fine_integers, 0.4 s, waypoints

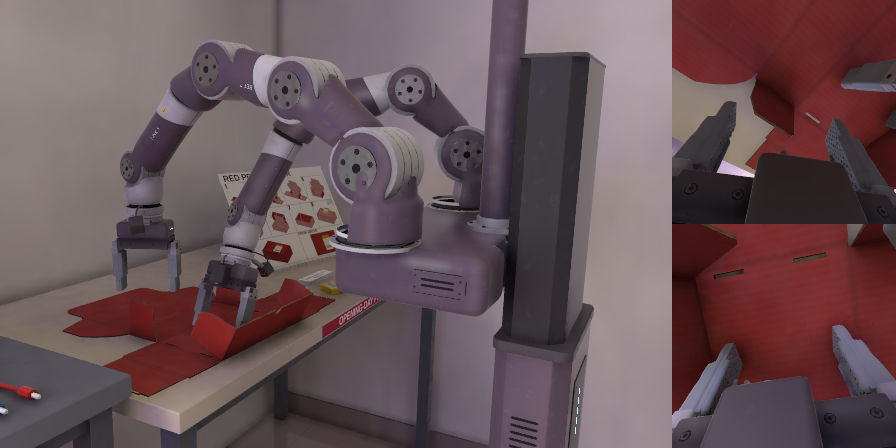R 446 81 23, 0 40 -92, 100 0 -1, 94. L 557 155 108, -1 0 -100, -89 -46 1, 92. Base. Camera -293 926 435, 49 -85 -18, -87 -50 2
44603,8078,2345,-20005,-19908,-4050,9353,55741,15498,10828,26819,-16248,-64,9226,0,0,0

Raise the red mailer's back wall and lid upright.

44622,8133,1631,-19984,-19888,-4119,9353,55667,17373,7968,22448,-21914,-66,9226,-3,5,4
